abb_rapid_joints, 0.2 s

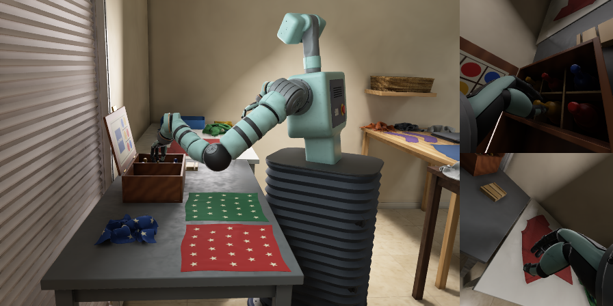R joints 22 80 -10 126 89 -75 48, 453 -309 188, 0 0 -100, 94 34 0, 23, tips 13 21 105, 18 57 105, 4 57 106. L joints 34 44 -15 98 65 -85 40, 567 285 84, 0 -1 -100, -98 21 -1, 5, tips 13 -31 105, 18 -49 105, 3 -49 104. Torso joints 217. Base. Camera -344 1395 478, 46 -86 -24, -88 -48 3
T_ROB_R: MoveAbsJ [22.4,80.1,-10.1,125.8,88.8,-75.3,47.8], vmax, fine, tool0;
T_ROB_R: g_MoveTo 23.4;
T_ROB_R: Set_thumb [12.6,21.3,104.7];
T_ROB_R: Set_index [17.8,57.3,105.2];
T_ROB_R: Set_middle [3.8,57.4,105.5];
T_ROB_L: MoveAbsJ [33.6,44.2,-14.8,98.3,65.4,-84.6,40.0], vmax, fine, tool0;
T_ROB_L: g_MoveTo 5.0;
T_ROB_L: Set_thumb [12.8,-31.3,105.0];
T_ROB_L: Set_index [17.5,-49.4,104.5];
T_ROB_L: Set_middle [3.3,-48.5,103.7];
Set_torso [216.8];
Set_base [0.0,0.0,0.0];

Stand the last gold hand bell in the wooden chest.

T_ROB_R: g_MoveTo 23.3;
T_ROB_R: Set_thumb [12.7,20.5,104.8];
T_ROB_R: Set_index [17.7,57.6,105.0];
T_ROB_R: Set_middle [3.8,57.3,105.6];
T_ROB_L: MoveAbsJ [33.3,44.0,-14.9,98.0,64.9,-84.0,39.6], vmax, fine, tool0;
T_ROB_L: g_MoveTo 0.0;
T_ROB_L: Set_thumb [12.4,-42.8,101.1];
T_ROB_L: Set_index [17.0,-43.3,102.5];
T_ROB_L: Set_middle [4.2,-43.6,101.7];
Set_base [0.0,-0.1,0.0];
